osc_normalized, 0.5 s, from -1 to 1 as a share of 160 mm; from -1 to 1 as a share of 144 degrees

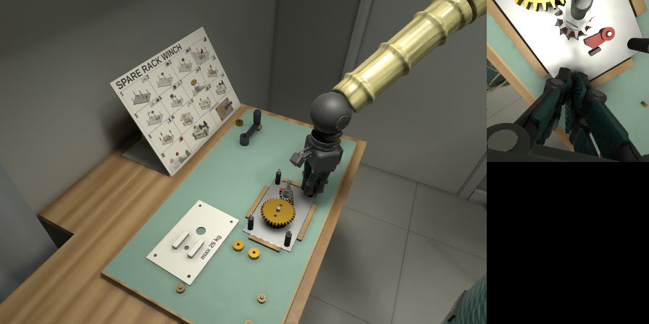R 570 -120 62, 0 0 -100, 83 -56 0, 6. Camera 308 439 701, 49 -54 -69, -73 -69 2

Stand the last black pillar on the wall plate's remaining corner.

[0.001, -0.002, -0.002, 0.000, 0.000, 0.000, 0.67]
